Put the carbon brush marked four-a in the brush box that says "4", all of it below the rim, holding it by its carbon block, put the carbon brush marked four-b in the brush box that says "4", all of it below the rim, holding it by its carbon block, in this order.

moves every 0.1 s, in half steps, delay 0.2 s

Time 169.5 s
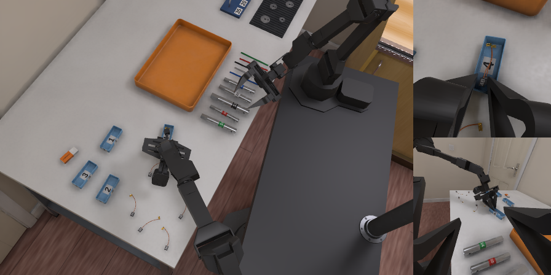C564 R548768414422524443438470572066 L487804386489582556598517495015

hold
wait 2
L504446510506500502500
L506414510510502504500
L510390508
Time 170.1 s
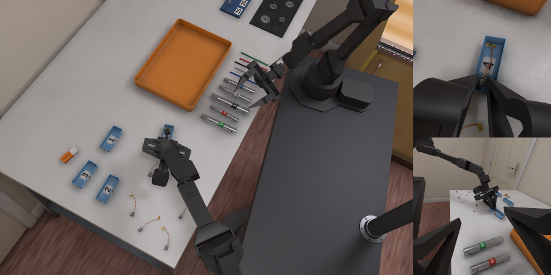C564 R548768414422524443438470572066 L487804386489582556598517495013

L512366505514502507500
L510348490518500507500
L507344474524498509500
L506348456527494511500
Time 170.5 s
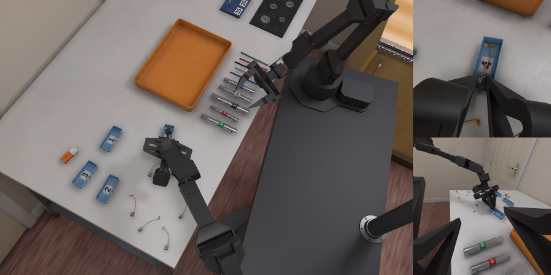C564 R548768414422524443438470572066 L488801385490582556599516494013

L503356442531492514500
L503368440533492514500
L503380444531492516527
L504394454527492513500
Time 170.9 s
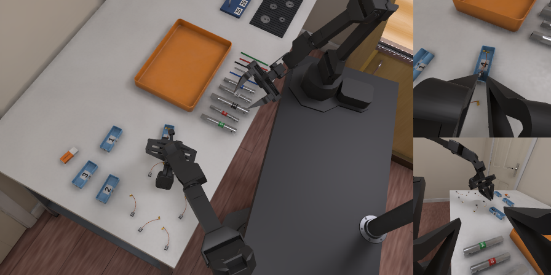C564 R548768414422524443438470572066 L490789379487578561598519497013

L504408464523492513500
L501420478
L500428490
hold
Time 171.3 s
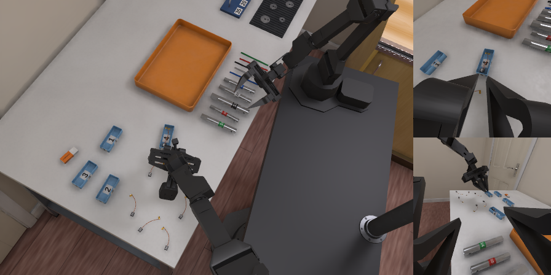C564 R548768414422524443438470572066 L491781371481571567597523502013

hold
hold
hold
hold
